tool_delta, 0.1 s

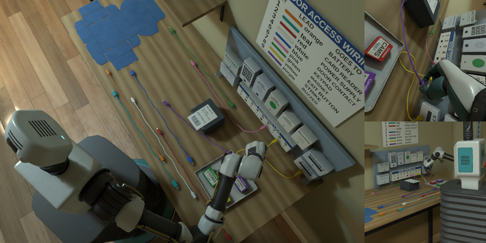R 270 1117 266, 56 82 -8, -15 19 97, 0, tips 16 35 124, 17 57 125, 7 45 63, -10 43 56, -22 42 51. Base. Camera 1216, -4 93 36, 100 5 0

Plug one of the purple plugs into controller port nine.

R473509514477494482499t504526489i505472486r500500500l500500500 B500500500
